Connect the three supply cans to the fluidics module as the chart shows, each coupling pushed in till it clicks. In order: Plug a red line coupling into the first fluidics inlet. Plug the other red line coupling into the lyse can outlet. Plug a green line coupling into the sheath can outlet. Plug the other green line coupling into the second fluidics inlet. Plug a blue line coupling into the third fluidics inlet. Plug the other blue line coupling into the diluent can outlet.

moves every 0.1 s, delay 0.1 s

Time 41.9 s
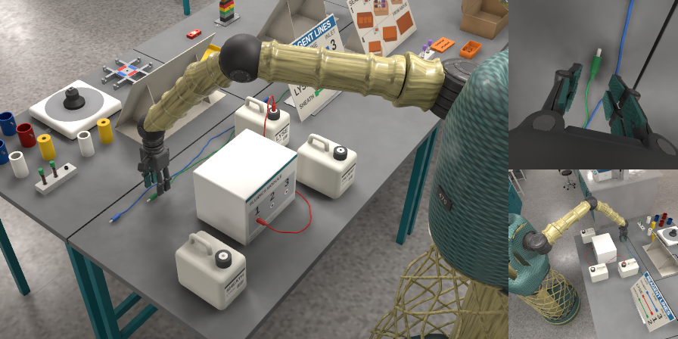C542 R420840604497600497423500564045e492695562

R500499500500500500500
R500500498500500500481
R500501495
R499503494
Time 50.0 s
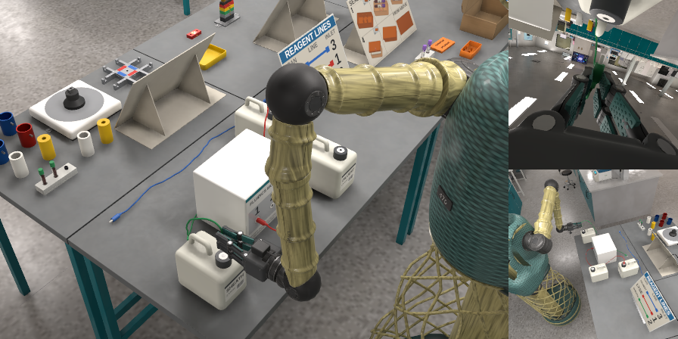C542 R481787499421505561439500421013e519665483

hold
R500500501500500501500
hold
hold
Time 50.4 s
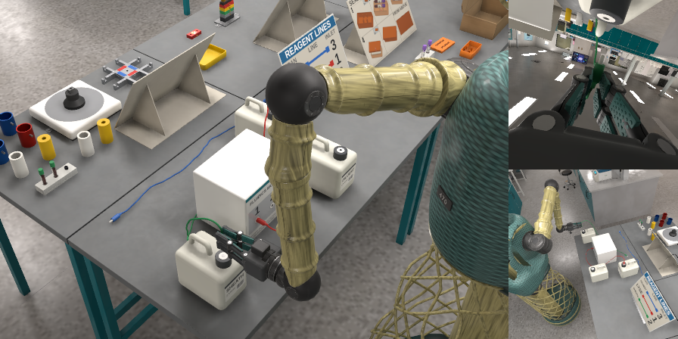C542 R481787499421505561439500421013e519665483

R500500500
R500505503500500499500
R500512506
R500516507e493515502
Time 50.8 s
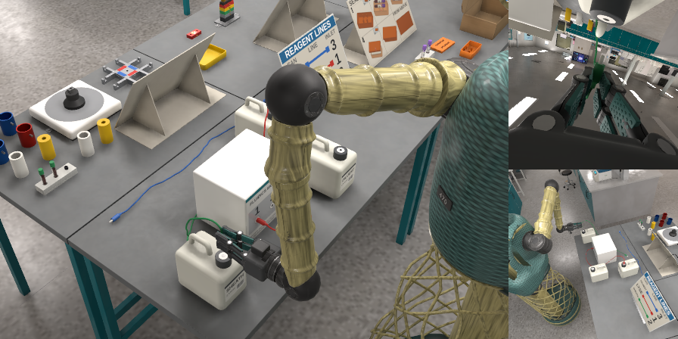C542 R481788500421505561439500421013e518666483

R500517506
R500515504
R500511501
R501508499
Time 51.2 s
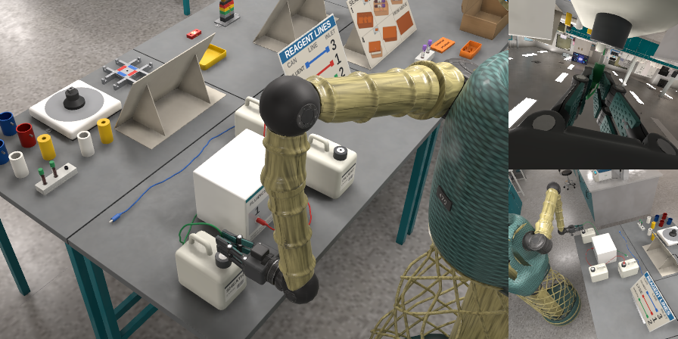C542 R481795503421505561439500421013e516672483

R500506499
R500506500
R500506500
hold
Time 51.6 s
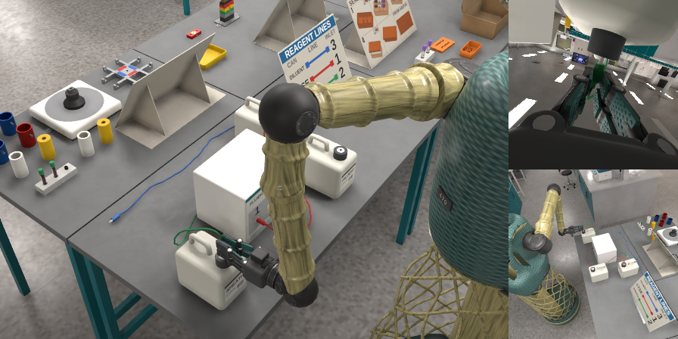C542 R481798503421505561439500421013e515676482

hold
R500502500499500499500
hold
hold
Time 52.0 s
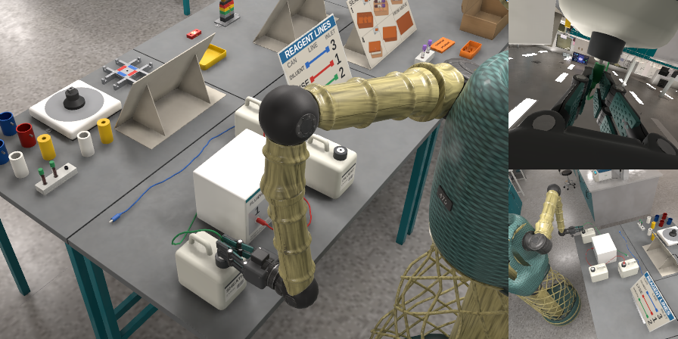C542 R481798503421505561439500421013e515676482

hold
R500502500
R500503500
R500505500
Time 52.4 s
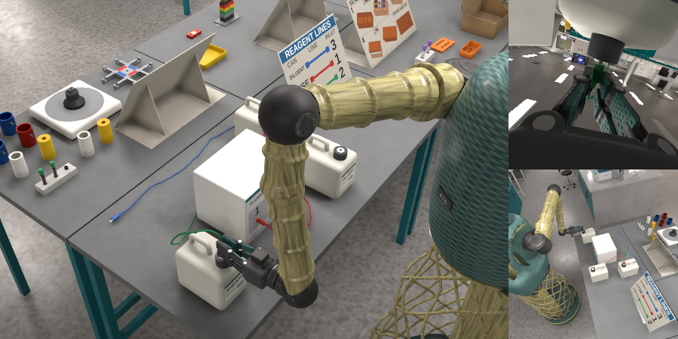C542 R481799503421505561439500421013e515676482

R500505500
R500505500
R500505500
R500506500
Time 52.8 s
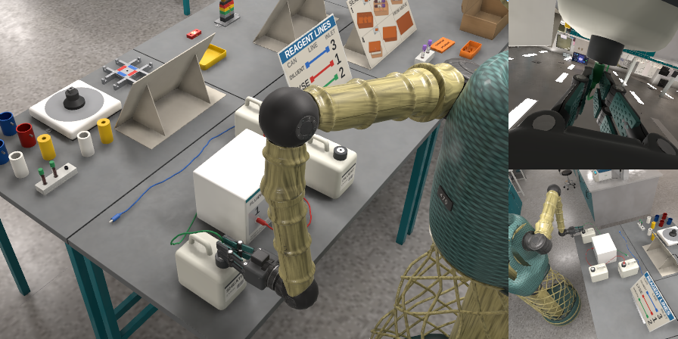C542 R481799503421505561439500421013e515677481

hold
hold
R500504500500500500500
hold
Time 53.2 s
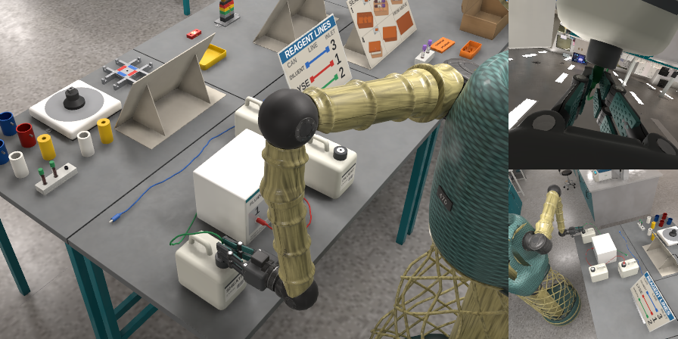C542 R481800503421505561439500421013e515678481

hold
hold
R500501500e495500508
R500500500e492499513
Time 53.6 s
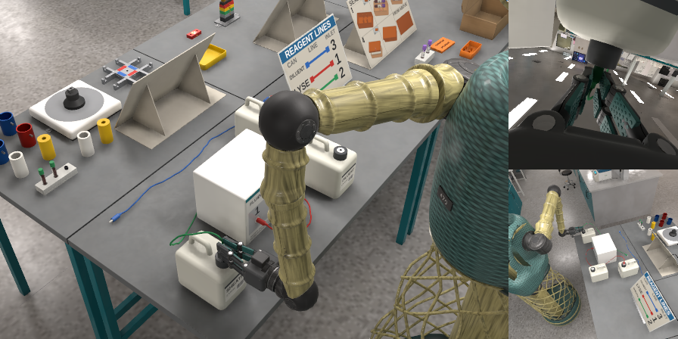C542 R481801503421504561439500421013e515679481

R500499500
hold
hold
R500499500500500500528
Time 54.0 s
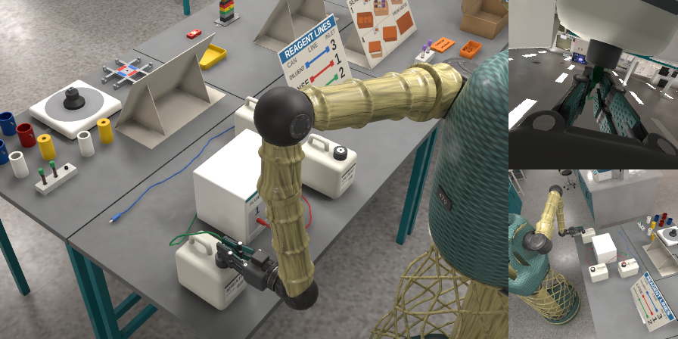C542 R481800503421505561439500421013e513679484

hold
hold
hold
hold
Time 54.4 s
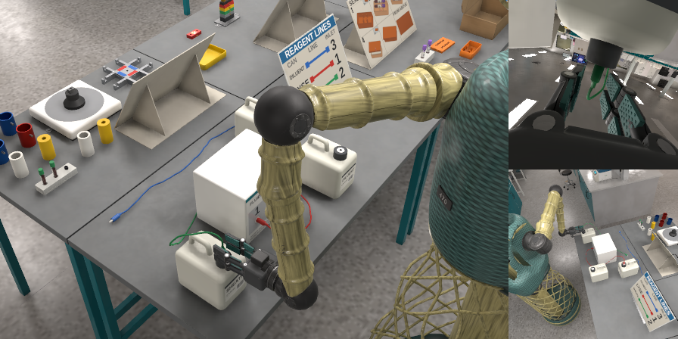C542 R481800503421505561439500421042e513678484

hold
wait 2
R508499494500500500504
R516496487
R526490480499503499500e507493492
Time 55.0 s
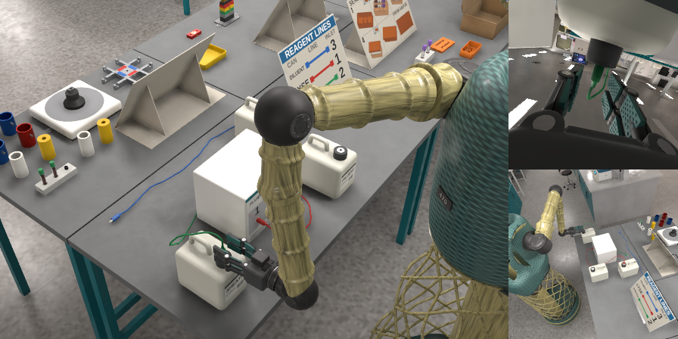C542 R482800502421505561439500421041e514678483

R532483480498508498500e506486498
R526475493495517496500e499473517
R515468509493526494500e490464540
R505467520490531493500e488461552
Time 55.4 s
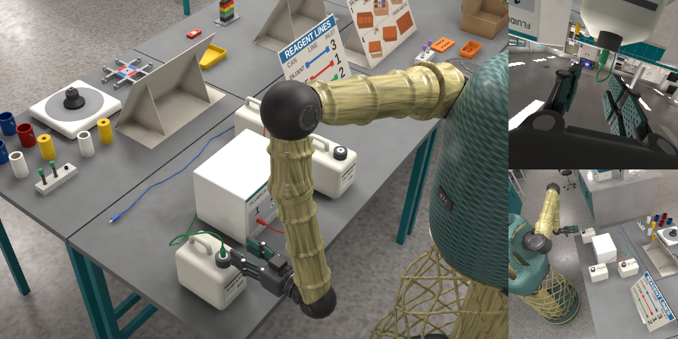C542 R494793495429510570429500429045e516671484

R500470525489532494500e496459545
R497472527489532495500e497463547
R496473528488532496500e493471559
R493475532488532498500e491476569
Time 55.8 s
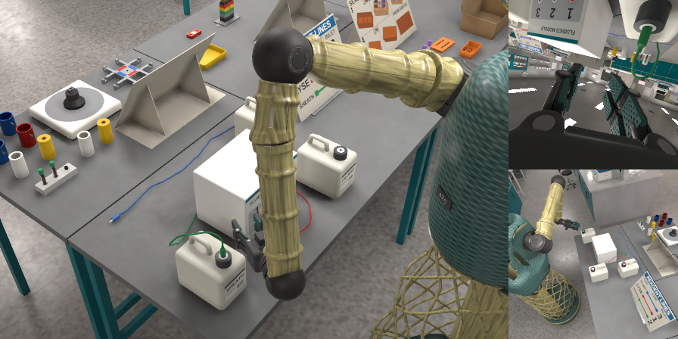C542 R495780505468527591406500467045e512655504

R491476536488532499500e493481571
R490477538488532501500e496483573
R490479538488531502500e500486573
R489482538489530503500e503489571
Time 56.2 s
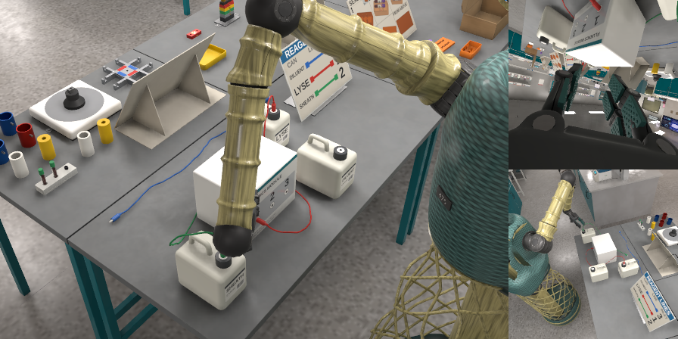C542 R491770519512544589401500514045e509645534

R488484540490530504500e506492570
R487487542490530506500e510494569
R488490543491529507500e513497567
R488492542492529508500e516499565
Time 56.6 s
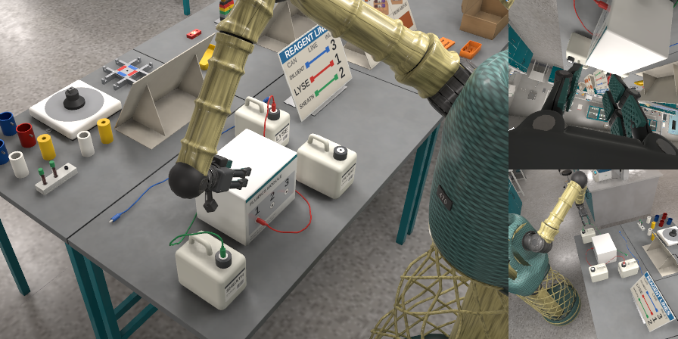C542 R485763536545559567417500555045e511642564

R487495542492529508500e518501562
R487498542493529509500e520503559
R486502542495529510500e522505556
R487505542496529510500e523507553
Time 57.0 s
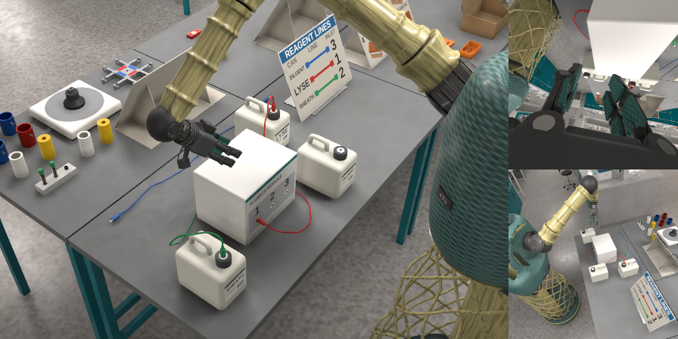C542 R480760552559571539444500583045e518642592

R487507542497528511500e524507550
R488511542499528512500e524508546
R488514541500529511500e525509543
R489517540501529511500
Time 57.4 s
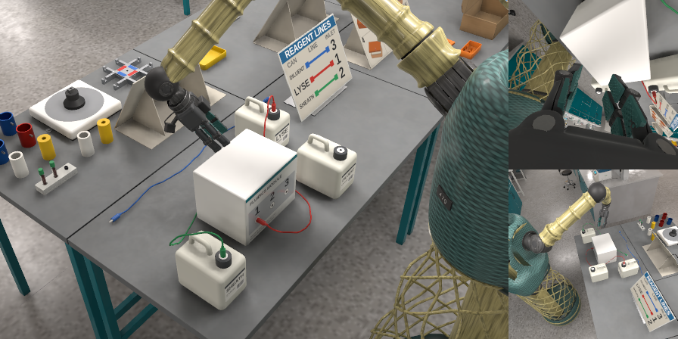C542 R473764573556583506490500599045e528645614

R489520539502528512500
R489523538503528512500
R490525537504529511500e519509526
R491528535506528510500e515507520
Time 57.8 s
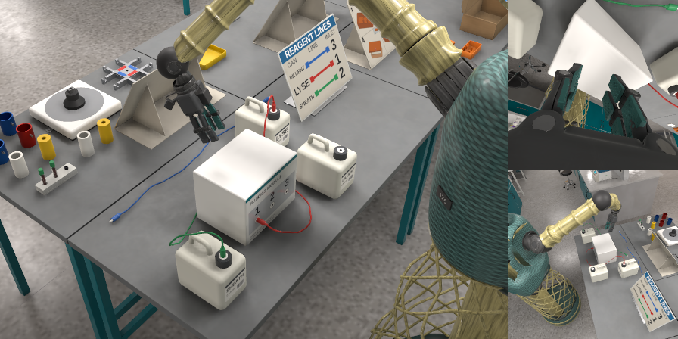C542 R467773591539591486533500594045e537649629

R492531534507528510500
R493533533508528510500
R493533531509528509500
R494534529510528507500e490499490
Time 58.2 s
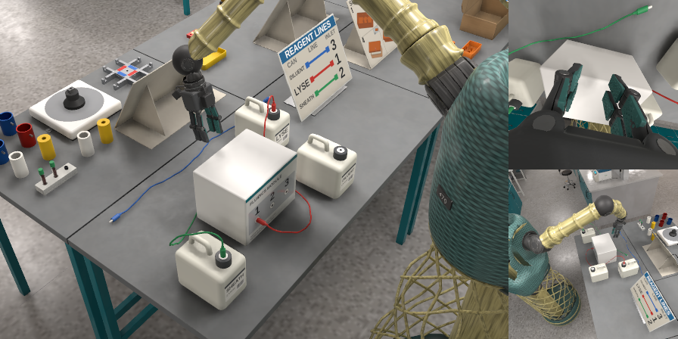C542 R464785604521596482566500575045e542652635

R495537528511529506500e483500483
R496539527511528505500
R496541525512528505500
R497544524512527503500
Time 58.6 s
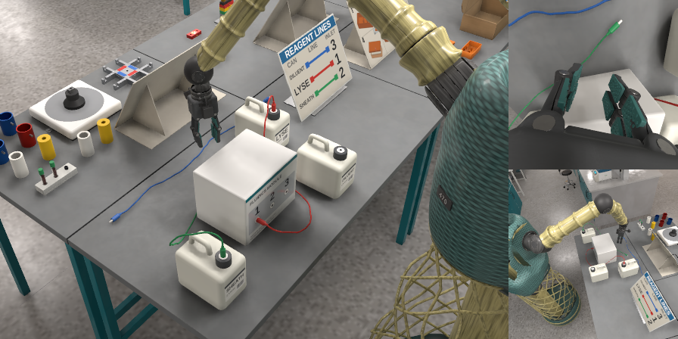C542 R461803619504600491594499535045e535653629

R498547523511524502500
R499548519509520501500e463531471
R500547517507515501500e469535478
R501542512505509500500e477533486
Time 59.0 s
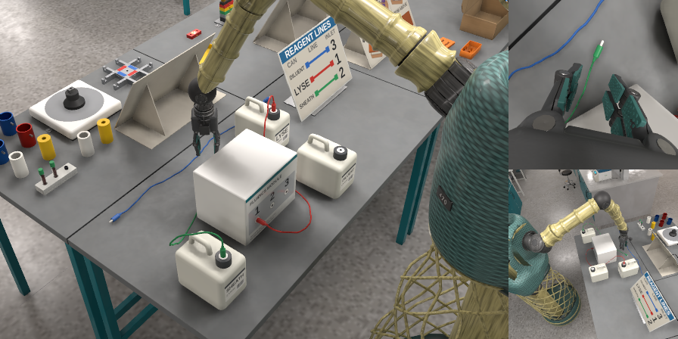C542 R459823629501600506600499499045e519662615

R501534506503504500500e485529494
R500522501e492519498
R501513499e495511498
R501505499e497505498
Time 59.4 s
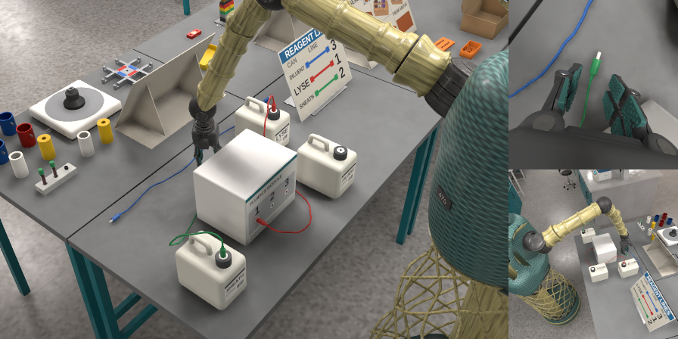C542 R459838633502599510599499489045e512674612

hold
hold
hold
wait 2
R501499498
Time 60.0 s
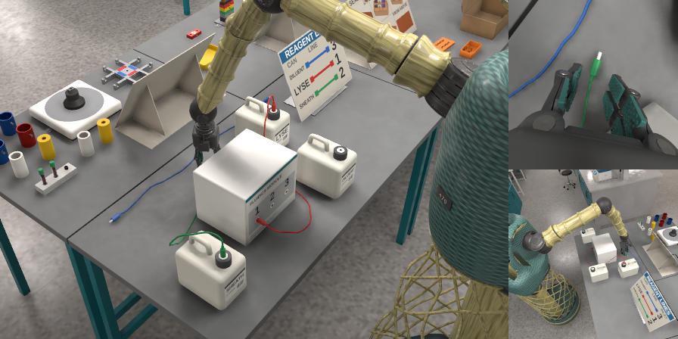C542 R459840633501599510600500490045e512675611

hold
hold
hold
R498500500500501500480
R497503501500502500500
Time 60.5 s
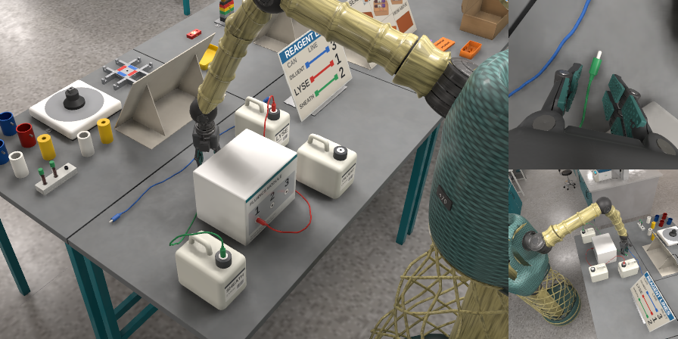C542 R459840633501599510599500490045e512675611

R498507501
R500510500
R500509499
R500507499
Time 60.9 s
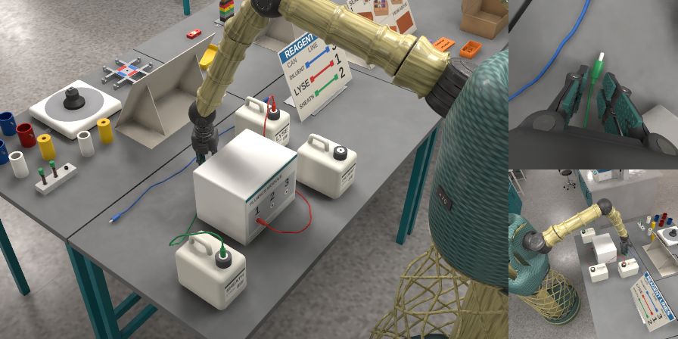C542 R459843633502599510599499488025e511678611

R501506499
R502505500
R501502500
hold
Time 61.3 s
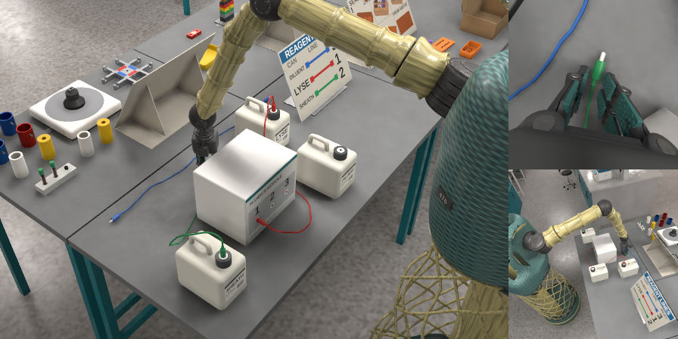C542 R458845633501599510599500488025e510680611

hold
R500502500500500500490
R500501500500500500490
R501501500501500500490
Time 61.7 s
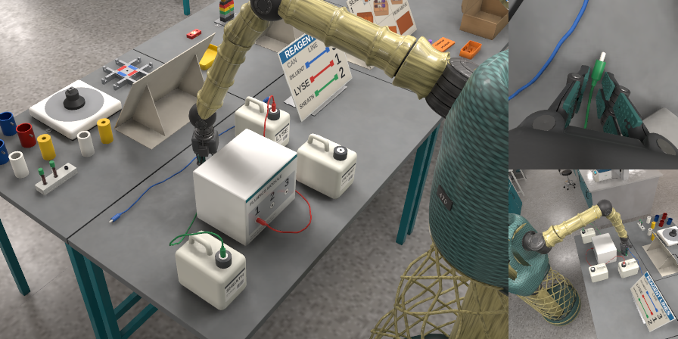C542 R458845633501600509599500488016e510681612

R501501500501500500492
R500501499500500500493
R500501500500500500493
hold
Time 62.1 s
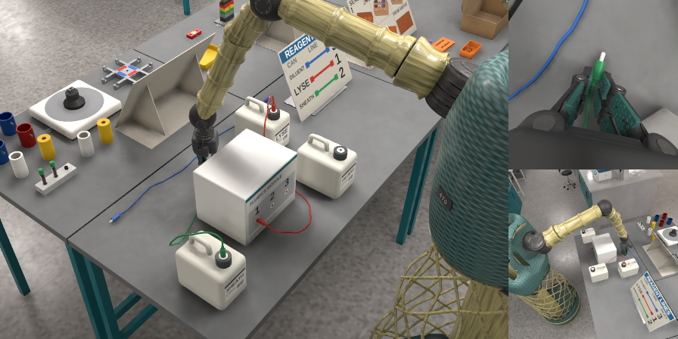C542 R458845633501600510599500488013e510681611

hold
hold
hold
R501491500
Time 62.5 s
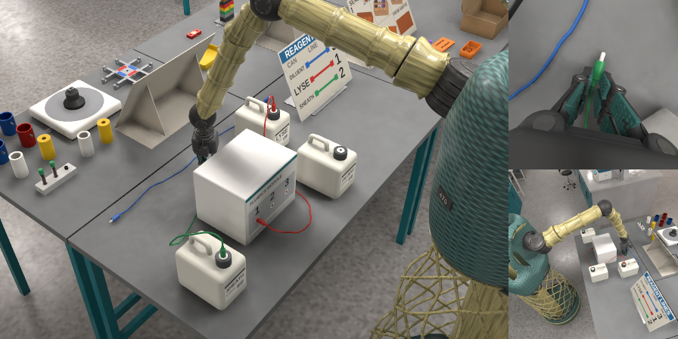C542 R458845633501600510599500488013e510681611

R500480499
R498465494500499500500
R496453490500498500500e510462495
R493444484501497500500e512456491
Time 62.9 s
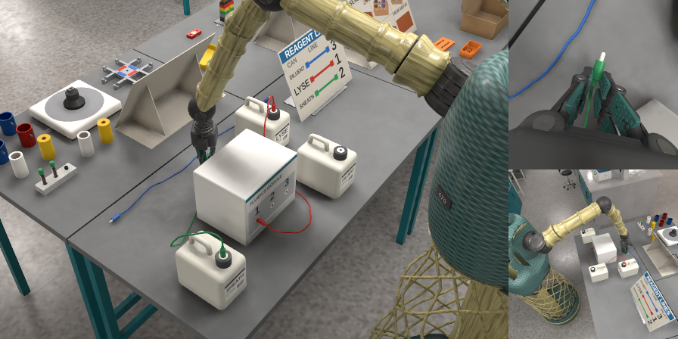C542 R458835632501600510599500489013e512673611

R490439480501496499500
R490439478500496499500
R489439477500495499500
R490439476500494499500e519458487
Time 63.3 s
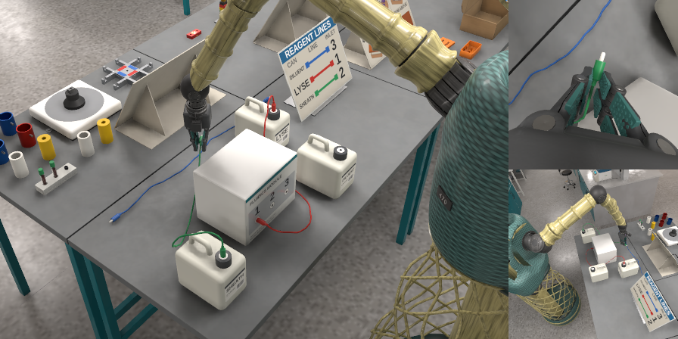C542 R454810624500599510600501495013e518654606

R491440475500494499500e521460489
R492440473500494500500e521462488
R492439472500494500500e521463487
R493440471500494499500e522466487
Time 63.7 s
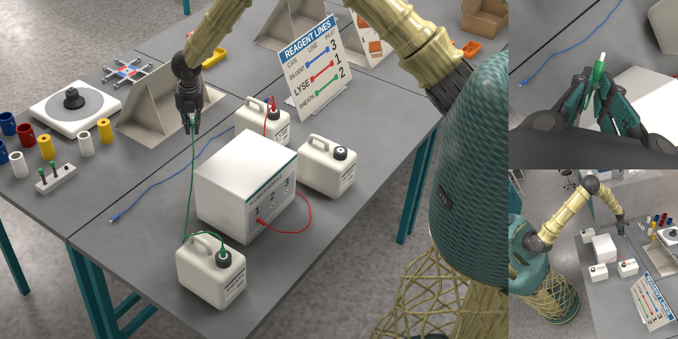C542 R450784613499599511600501504013e527636600

R493440470500494499500e523468486
R495442469500493499500e523470486
R497442468500493499500e524471487
R499443466500493500500e524472487
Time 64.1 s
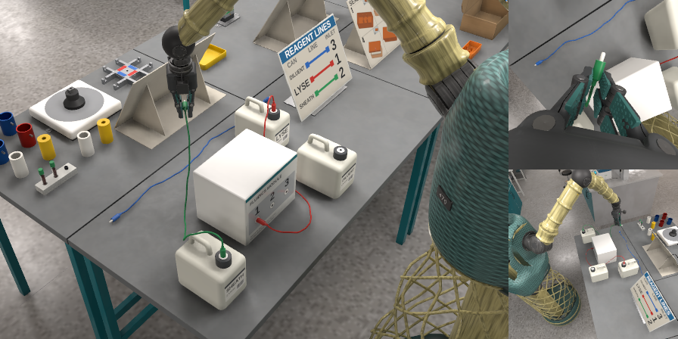C542 R448762602498599511599500513013e537621594

R501444464500492500500e525473487
R505446462500492500500e525475487
R509449459500491499500e527476486
R515455456500490499500e527477486
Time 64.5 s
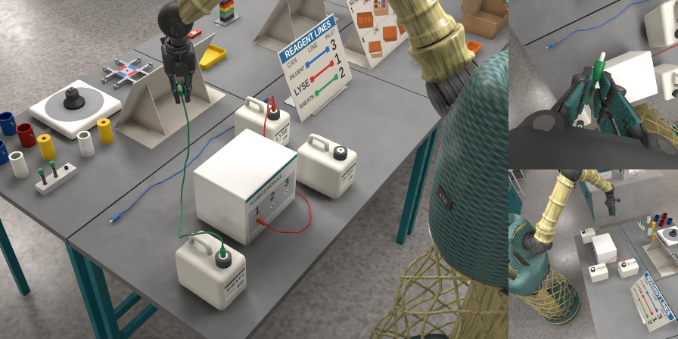C542 R450735585497599511597500525013e548609588

R522462454500489499500e529478487
R532477453500488500500e529479489
R541494455500488500500e528483491
R546512462499488499500
